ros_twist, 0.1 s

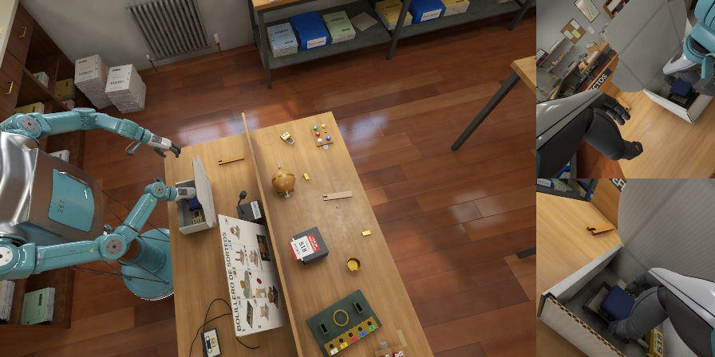R 480 43 30, 0 0 -100, 100 -2 0, 48, tips 15 16 124, 21 79 125, 4 80 125. L 437 231 168, 0 0 -100, -97 23 0, 45, tips 15 -17 124, 21 -77 125, 4 -77 125. Base. Camera 815 -608 1311, 3 46 -89, 97 -24 -10

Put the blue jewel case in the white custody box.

right_twist: {linear: {x: 0.001, y: 0.003, z: 0.043}, angular: {x: 0.00, y: 0.00, z: 0.00}}
right_gripper: {position: 0.035}
right_thumb: {thumb_x: -0.005, thumb_y: -0.096, thumb_z: 0.020}
right_index: {index_x: 0.000, index_y: 0.065, index_z: 0.010}
right_middle: {middle_x: 0.000, middle_y: 0.040, middle_z: 0.005}
left_twist: {linear: {x: -0.002, y: -0.039, z: -0.001}, angular: {x: 0.00, y: 0.00, z: 0.14}}
left_gripper: {position: 0.044}
left_thumb: {thumb_x: 0.000, thumb_y: 0.000, thumb_z: 0.000}
left_index: {index_x: 0.000, index_y: 0.000, index_z: 0.000}
left_middle: {middle_x: 0.000, middle_y: 0.000, middle_z: 0.000}
cmd_vel: {linear: {x: 0.000, y: 0.000}, angular: {z: 0.00}}
